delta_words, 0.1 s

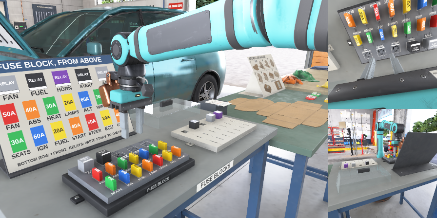R -85 264 673, 0 100 0, -68 -1 -73, 42. Camera 354, 0 28 96, 100 -1 0

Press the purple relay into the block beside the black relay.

R right 53 away 59 tipaway 0
